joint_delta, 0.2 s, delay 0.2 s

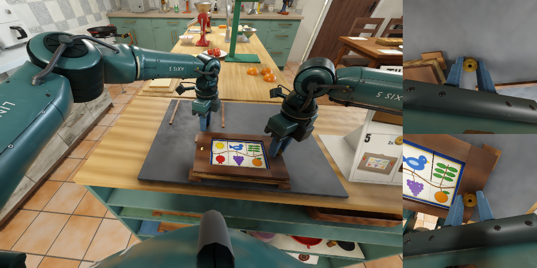R joints 100 49 -97 113 -84 88 -147, 418 -191 66, 0 0 -100, 51 -86 0, 25. L joints 102 3 -117 59 -65 75 117, 559 17 28, 0 0 -100, 93 -37 0, 26. Torso joints 372. Base. Camera 112 5 404, 72 4 -69, 6 -100 0

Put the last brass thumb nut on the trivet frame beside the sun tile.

R496500498500496496500490 L500500500500500500499490 B500500500
